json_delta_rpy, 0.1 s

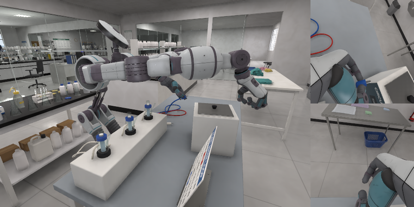R 1023 -95 1070, -14 38 -92, 91 -32 -27, 10, tips 24 37 133, 26 80 136, 8 54 93. L 688 -82 1063, 71 -46 -53, -13 -83 54, 2, tips 25 -42 133, 27 -73 135, 8 -56 79. Base. Camera 942 -984 1360, -42 85 -33, 90 44 -2

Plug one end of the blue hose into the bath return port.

{"left": {"position": {"x": -3.6, "y": -4.8, "z": -15.9}, "rotation": {"roll": -0.2, "pitch": 1.3, "yaw": 1.0}, "grip": 0.00}}
